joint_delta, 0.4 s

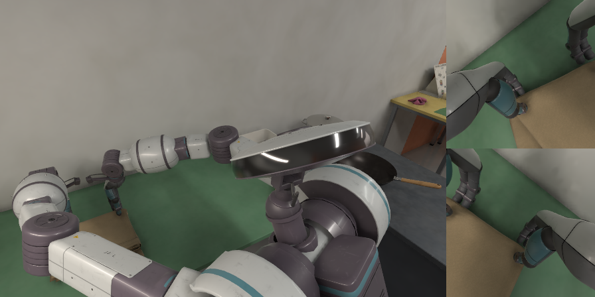R joints 112 15 -100 61 79 -73 68, 883 10 58, -39 13 -91, 87 -28 -41, 27, tips 22 34 153, 30 82 154, 6 81 154. L joints 115 19 -109 41 103 -63 3, 953 190 57, -40 13 -91, -86 29 42, 24, tips 21 -36 154, 30 -80 155, 6 -80 155. Torso joints 440. Base. Camera -58 430 962, 55 -65 -53, -76 -65 3

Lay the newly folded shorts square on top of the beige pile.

R506505492520471514525510t500494500i501506500m500507500 L513521481544503551521508t500505499i500494500m500494500 B500500500
